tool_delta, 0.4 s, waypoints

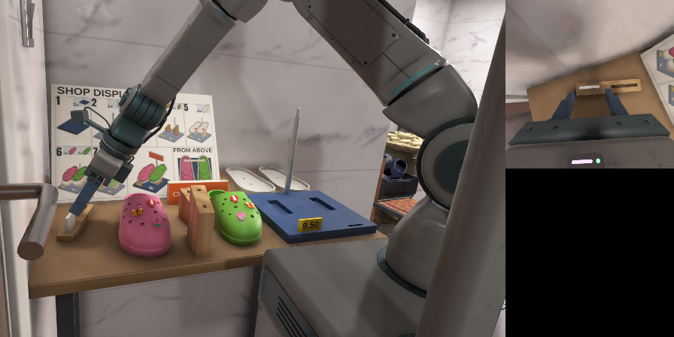R -306 288 660, -49 87 -9, -18 0 98, 58. Camera 1159, 3 27 96, 99 -11 0

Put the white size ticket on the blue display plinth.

R501500542500500500500
